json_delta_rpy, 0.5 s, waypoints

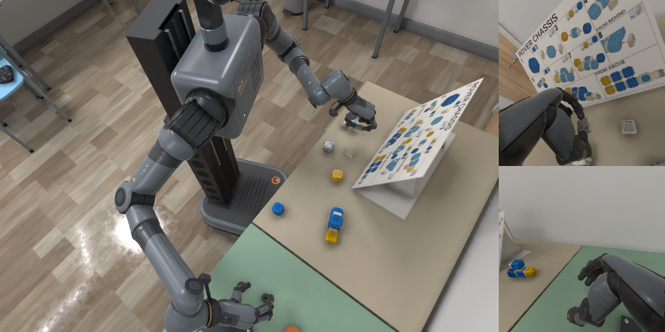R 300 -521 112, 17 64 -75, 97 -25 0, 53, tips 17 12 124, 27 82 125, 6 82 125, -13 40 66. L 477 131 80, 3 0 -100, -99 -10 -3, 10, tips 17 -27 108, 25 -63 110, 6 -44 68, -13 -41 61. Base. Camera 404 -598 1003, -25 44 -86, 94 32 -11

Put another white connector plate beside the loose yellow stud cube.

{"right": {"position": {"x": 0.1, "y": 0.1, "z": 0.0}, "rotation": {"roll": 0.1, "pitch": 0.0, "yaw": 0.1}, "grip": 0.55, "thumb": {"thumb_x": -0.1, "thumb_y": 0.3, "thumb_z": 0.0}, "index": {"index_x": -0.3, "index_y": -0.1, "index_z": 0.0}, "middle": {"middle_x": 0.0, "middle_y": 0.3, "middle_z": 0.0}, "ring": {"ring_x": -0.2, "ring_y": 0.0, "ring_z": 0.1}}, "left": {"position": {"x": -7.8, "y": -122.6, "z": -6.5}, "rotation": {"roll": -0.5, "pitch": -0.2, "yaw": -28.2}, "grip": 0.00, "thumb": {"thumb_x": 1.1, "thumb_y": -6.5, "thumb_z": -3.0}, "index": {"index_x": -1.0, "index_y": 8.1, "index_z": -4.0}, "middle": {"middle_x": 0.0, "middle_y": -0.3, "middle_z": -3.7}, "ring": {"ring_x": 0.0, "ring_y": -1.0, "ring_z": -2.5}}}
